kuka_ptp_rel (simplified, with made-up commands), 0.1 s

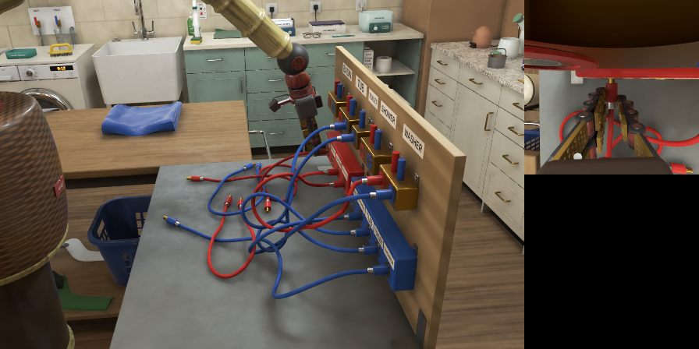R joints -18 71 6 56 7 31 11, 827 279 120, 24 14 -96, 5 -99 -13, 16. Torso joints 478. Base. Camera 593 -995 664, 6 90 -44, 100 -8 -4

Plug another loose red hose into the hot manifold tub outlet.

PTP_REL {A1 0.01, A2 0.42, A3 -0.19, A4 -0.48, A5 -0.12, A6 0.28, A7 0.12}
GRIP(0.1)
